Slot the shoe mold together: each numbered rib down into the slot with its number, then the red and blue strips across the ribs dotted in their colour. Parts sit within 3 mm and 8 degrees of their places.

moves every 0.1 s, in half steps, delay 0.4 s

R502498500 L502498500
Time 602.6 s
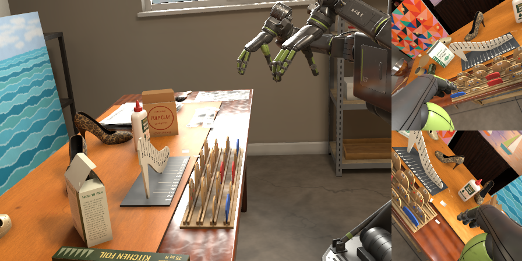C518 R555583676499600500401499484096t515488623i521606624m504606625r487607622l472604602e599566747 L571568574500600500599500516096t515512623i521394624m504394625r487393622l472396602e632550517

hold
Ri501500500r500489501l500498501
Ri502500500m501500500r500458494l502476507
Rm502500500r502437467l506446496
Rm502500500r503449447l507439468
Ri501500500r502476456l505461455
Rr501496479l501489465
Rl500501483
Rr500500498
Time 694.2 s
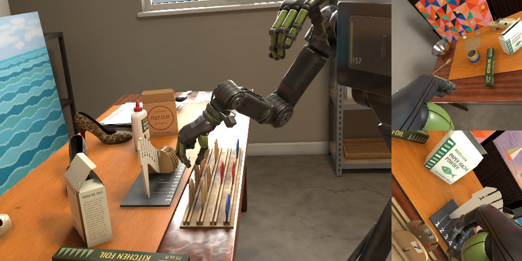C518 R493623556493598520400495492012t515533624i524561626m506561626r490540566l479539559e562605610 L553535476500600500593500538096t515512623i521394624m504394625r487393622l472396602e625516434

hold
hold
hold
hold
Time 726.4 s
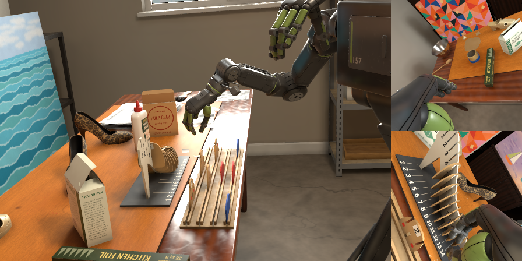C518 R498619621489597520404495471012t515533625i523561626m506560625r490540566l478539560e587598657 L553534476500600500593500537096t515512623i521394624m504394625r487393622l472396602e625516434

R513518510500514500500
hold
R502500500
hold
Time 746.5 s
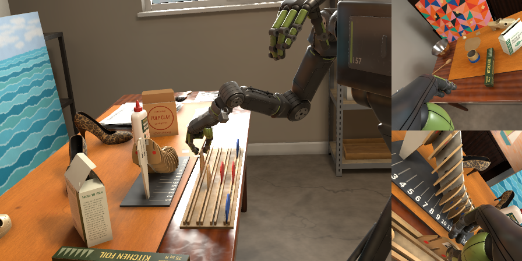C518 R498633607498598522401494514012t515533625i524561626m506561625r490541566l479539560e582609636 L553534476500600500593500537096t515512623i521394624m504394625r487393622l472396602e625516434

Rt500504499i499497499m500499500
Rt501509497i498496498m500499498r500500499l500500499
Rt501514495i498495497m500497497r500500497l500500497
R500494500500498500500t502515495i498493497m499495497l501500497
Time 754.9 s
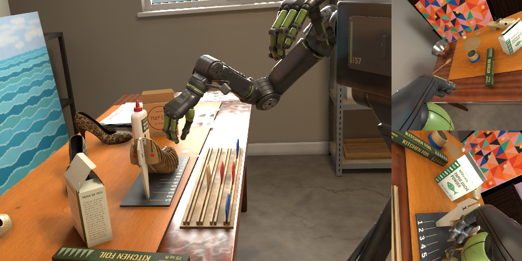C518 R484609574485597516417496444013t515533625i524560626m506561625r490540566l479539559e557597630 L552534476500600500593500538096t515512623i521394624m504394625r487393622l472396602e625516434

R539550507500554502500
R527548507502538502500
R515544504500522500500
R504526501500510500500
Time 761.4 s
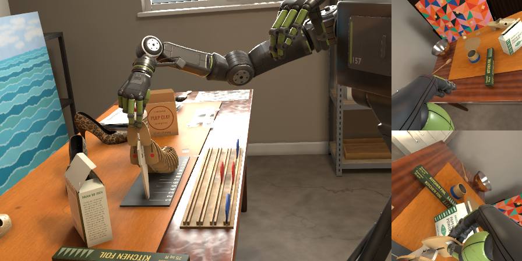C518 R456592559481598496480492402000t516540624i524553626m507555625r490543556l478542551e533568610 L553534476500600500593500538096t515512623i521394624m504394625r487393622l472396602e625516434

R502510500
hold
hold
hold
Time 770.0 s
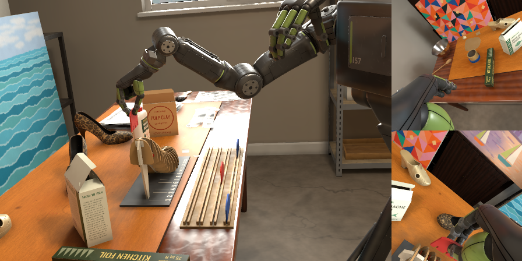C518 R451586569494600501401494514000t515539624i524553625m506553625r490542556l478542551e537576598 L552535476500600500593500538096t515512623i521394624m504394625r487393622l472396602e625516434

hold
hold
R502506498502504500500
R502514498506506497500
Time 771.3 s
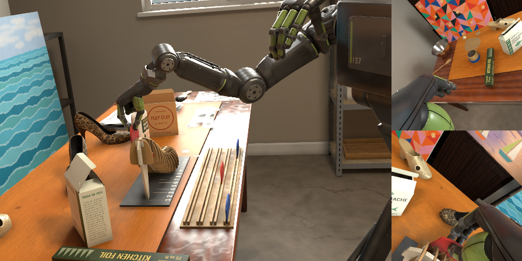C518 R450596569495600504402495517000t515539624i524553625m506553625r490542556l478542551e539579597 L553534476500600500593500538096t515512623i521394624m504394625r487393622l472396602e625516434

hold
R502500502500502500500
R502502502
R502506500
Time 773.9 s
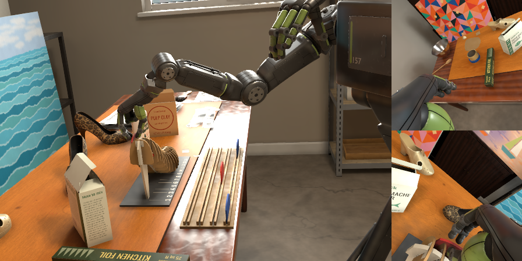C518 R450601569497600503402497517011t515534624i524560625m506560625r490541562l478540555e540581597 L553534476500600500593500538096t515512623i521394624m504394625r487393622l472396602e625516434

R502512500
R502516500r500500501
R502516500
R502514502
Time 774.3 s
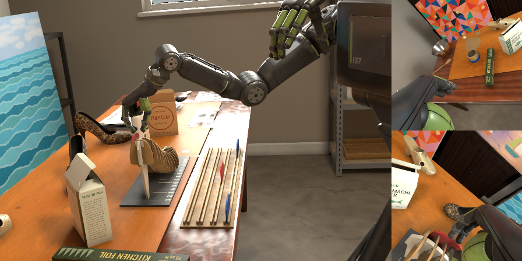C518 R454598571499600500401500514011t515534624i524560625m506560625r490540564l478539559e541583599 L553534476500600500593500538096t515512623i521394624m504394625r487393622l472396602e625516434

Ri499501500
hold
hold
R515490506i500501501
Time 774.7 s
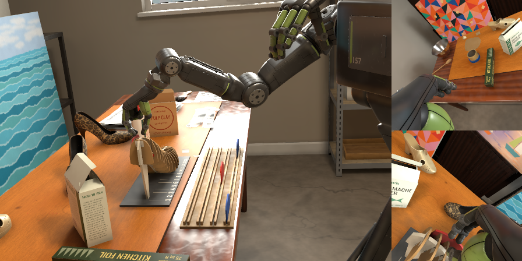C518 R454601571499600500401499515011t515534624i524560625m506560625r490540566l479539559e542584600 L553535476500600500593500538096t515512623i521394624m504394625r487393622l472396602e625516434

R534480514m501501500
R566496524
R597526530500500502500t500499501i500499500e555570550
R613544534
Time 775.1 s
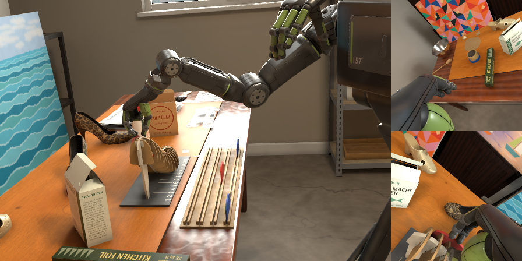C518 R454601571499600500401499515011t515534624i523560625m506560625r490540566l479539559e542584600 L553534476500600500593500538096t515512623i521394624m504394625r487393622l472396602e625516434

R615548536500498502500
R613550536
R613550536500500502500
R613552534
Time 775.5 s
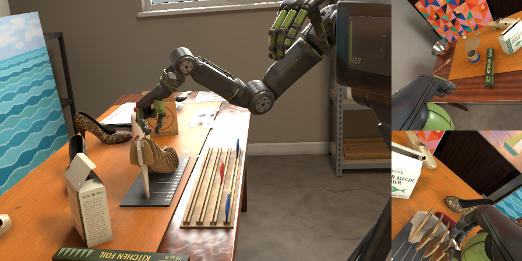C518 R467602575498600500401498515012t515534624i523561626m507561625r490540566l479539559e549594606 L552535476500600500593500537096t515512623i521394624m504394625r487393622l472396602e625516434

R609554535502500502500
R592560529502500502500
R571564521500500502500
R544560513
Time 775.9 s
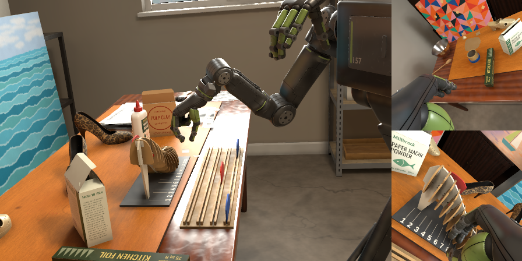C518 R491613583496600500401496514013t515533625i523560626m507561625r490540566l479539559e568608618 L553534476500600500593500538096t515512623i521394624m504394625r487393622l472396602e625516434

R521548505
R506526501
hold
R502498502
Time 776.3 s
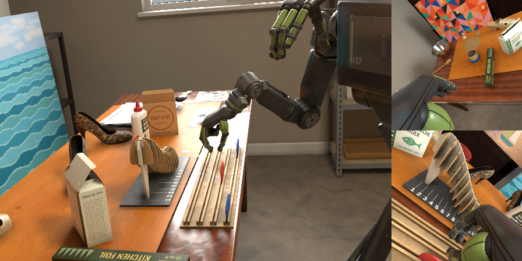C518 R511626589494600501401494514013t515533625i523560626m507561625r490540566l479539559e591615628 L553534476500600500593500537096t515512623i521394624m504394625r487393622l472396602e625516434

hold
hold
hold
R500512502
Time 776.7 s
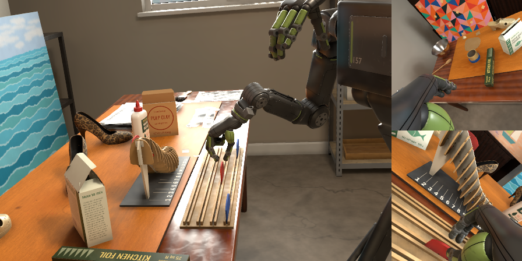C518 R513633589494600501401494514013t515533625i523560626m507561625r490540566l479539559e596615630 L552535476500600500593500537096t515512623i521394624m504394625r487393622l472396602e625516434

R500524502e507500509
R502530502
R502526502t500507500i500494500m500496501
R502516500
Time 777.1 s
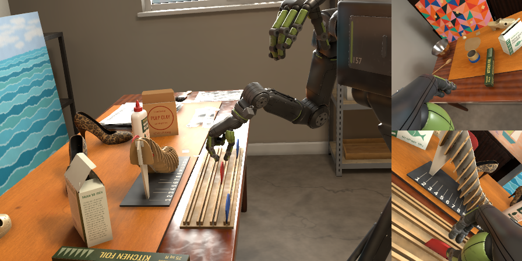C518 R514633590494600501401494514013t515533625i523560626m507561625r490540566l479539559e597615630 L553534476500600500593500537096t515512623i521394624m504394625r487393622l472396602e625516434

Rt500507499i500493499m500495500
R502498502t500506499i500494499m500494499
Rt500502499i500498499m500494499
Rt501504499i500498499m499499499
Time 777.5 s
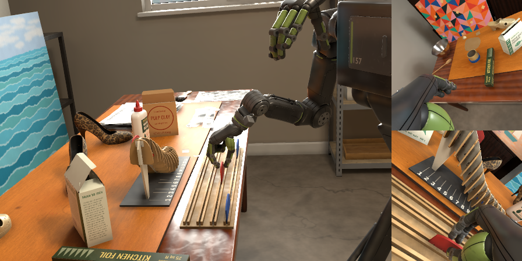C518 R514639590494600501401494514008t515536625i523558626m507559626r490540566l479539559e598615631 L553534476500600500593500538096t515512623i521394624m504394625r487393622l472396602e625516434

Rt501512496i499495498m499497498r500500499l500500499
Rt502518493i498492497m499495496r500500497l501500497
R500494500t502519493i498491497m499493497
R494472499m500493496r500500497
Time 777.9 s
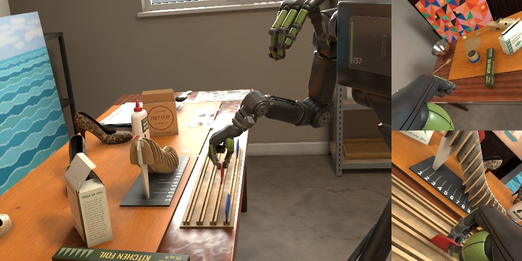C518 R514640590494600501401494514001t515538625i524554626m507554626r490540566l479539559e599615631 L553534476500600500593500538096t515512623i521394624m504394625r487393622l472396602e625516434

R483446494i497490496r500500497l500500498
R456424483500500502500l500500498
R430416471m499492496r500500497l500500498
R415412464r500500497l500501498
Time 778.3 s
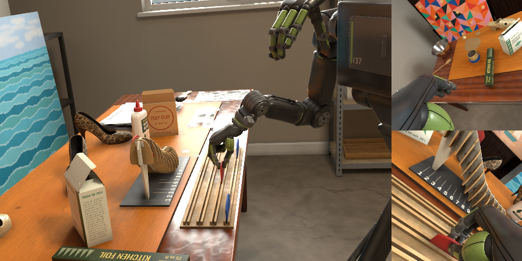C518 R514639590494600501401494514000t515541624i524554626m506555625r490540563l479539557e599615631 L553534476500600500593500538096t515512623i521394624m504394625r487393622l472396602e625516434

R413412465
R415412466r499501498l500501498
R415410466
R415410464
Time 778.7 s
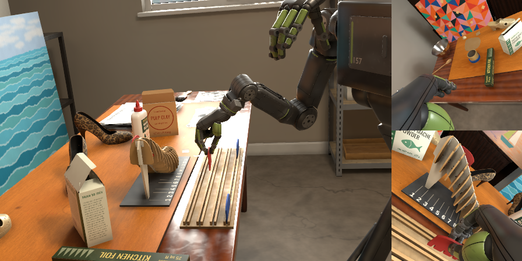C518 R502623585493600501401493514000t514541624i523554626m507555625r491540560l479540554e585614625 L553534476500600500593500538096t515512623i521394624m504394625r487393622l472396602e625516434

R415412466r500501499l500501499
R422418470498498502500
R432430472
R451460482r500501499l500500499
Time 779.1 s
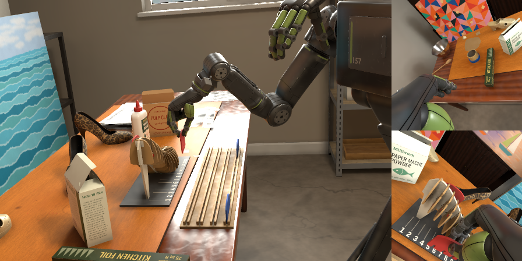C518 R483604577494600501401494514000t514541624i523554626m507555625r490541557l478541552e561605612 L552535476500600500593500538096t515512623i521394624m504394625r487393622l472396602e625516434

R470486490
R487498496
hold
hold
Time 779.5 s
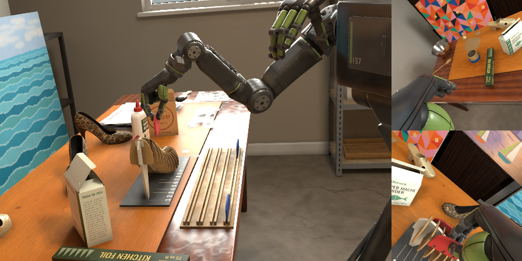C518 R467588570494600501401494513000t514541624i523554626m507555625r490542557l478542551e545589602 L552535476500600500593500538096t515512623i521394624m504394625r487393622l472396602e625516434

hold
R501506504499508504500
R501514504499516504500e506508503
R502524502498512502500
R502530504
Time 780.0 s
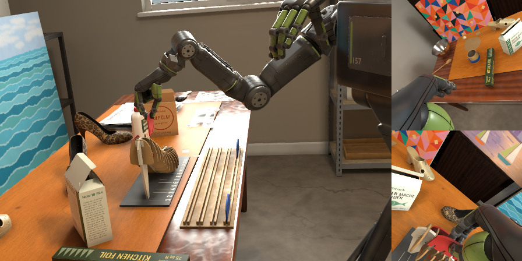C518 R464588569493600501401493513000t514541624i523554626m507555625r490542556l478542551e543586600 L553534476500600500593500538096t515512623i521394624m504394625r487393622l472396602e625516434

R504532501
R502532502
R502536502
R502534502
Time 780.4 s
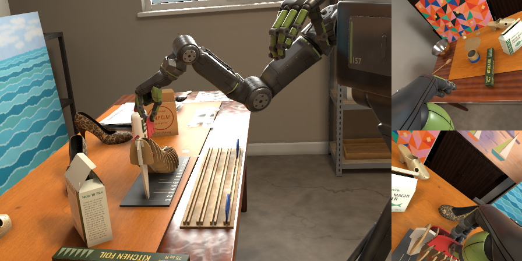C518 R463591570491600500403491521000t514541624i523554626m507555625r490542556l478542551e544588601 L553534476500600500593500538096t515512623i521394624m504394625r487393622l472396602e625516434

R502522502
hold
hold
hold
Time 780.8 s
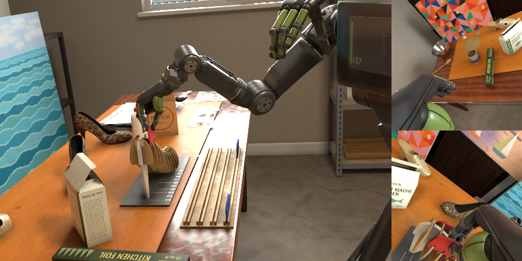C518 R464598570491600500403491521000t514541624i523554625m507555625r490542556l478542551e547591601 L553534476500600500593500538096t515512623i521394624m504394625r487393622l472396602e625516434

R500502500504502499500
R500504498506504501500
R500508498504504501500
R500510500502502500500
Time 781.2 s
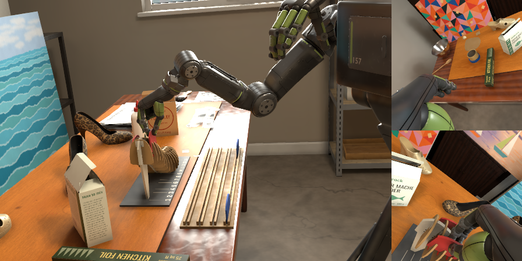C518 R464601570491600500403491521000t514541624i523554625m507555625r490542556l478542551e548592602 L553535476500600500593500538096t515512623i521394624m504394625r487393622l472396602e625516434

R500510502
R500510502
hold
hold
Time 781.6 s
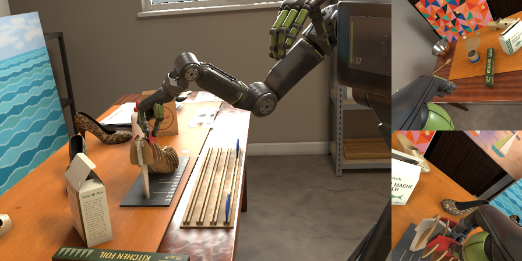C518 R464602569491600503403491523000t514541624i523553625m507555625r490542556l478542551e548592601 L553534476500600500593500538096t515512623i521394624m504394625r487393622l472396602e625516434

hold
Rt501509497i500496498m499496498
R500502502t501500500i500499500m500499500
Rt500498500i500502500m500502500
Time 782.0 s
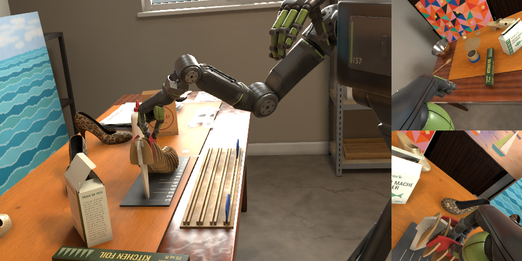C518 R464603569491600503403491523000t514540624i523553625m507555625r490542556l478542551e548593601 L553534476500600500593500538096t515512623i521394624m504394625r487393622l472396602e625516434

Rt500496500i500504500m500504500
Rt500494500i500507500m500507500r500499502l500499501
Rt501494499m500504500r500497503l501497503
Rt501497499i500503500r500498506l501498505
Rt501499500
R502486502499496496500r500500503
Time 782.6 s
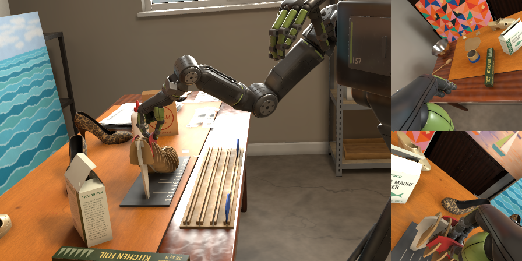C518 R463604569491600504403491523005t514537625i523556625m506558625r490542556l478542551e548593601 L552535476500600500593500537096t515512623i521394624m504394625r487393622l472396602e625516434

R500468502497490492500r500500502l500501503
R506462503495488491500r500500502
R519476504497490490500r500500502l500500502
R521490503497492492500r500500502l500500501
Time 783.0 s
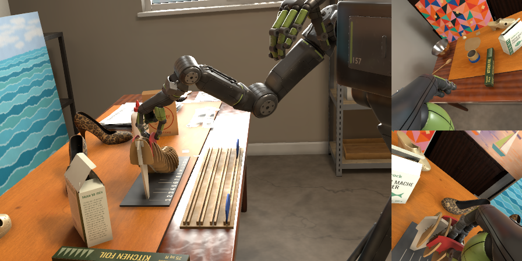C518 R464604569492600504403491522013t515532624i523560625m506561625r490540562l478539556e548593601 L553534476500600500593500538096t515512623i521394624m504394625r487393622l472396602e625516434

R512500502r500500502l500500501
R504508501l501500501
R502512502
R502516502
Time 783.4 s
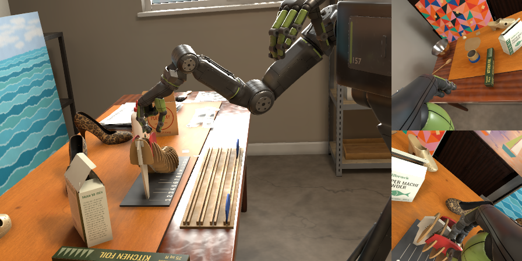C518 R466598569498600501401498515013t515532624i523560625m506561625r490540564l478540558e546590601 L552535476500600500593500538096t515512623i521394624m504394625r487393622l472396602e625516434

R502518502
R502514502l500499500
R502510502i501502501
Rm500500501
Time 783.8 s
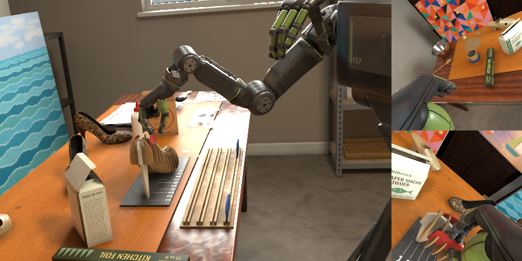C518 R467600570499600500401499514013t515532624i523560625m506561625r490540566l479540559e547591602 L553534476500600500593500538096t515512623i521394624m504394625r487393622l472396602e625516434

hold
Ri501503501
R508502497m500501501
R517488488i501505502
